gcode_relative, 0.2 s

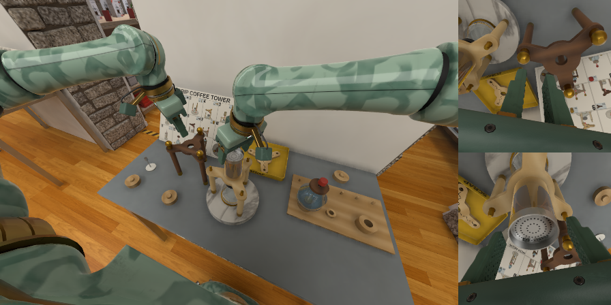R 435 130 1033, 14 22 -96, -85 52 -1, 74. L 439 301 1062, 16 -10 -98, 52 86 0, 21. Base. Head 22 46. Camera 151 31 1347, 64 26 -72, 37 -93 0

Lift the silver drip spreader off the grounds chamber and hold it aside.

T1 G91 G1 X-0.8 Y0.1 Z-0.4 A0.0 B0.0 C0.0 S44.3
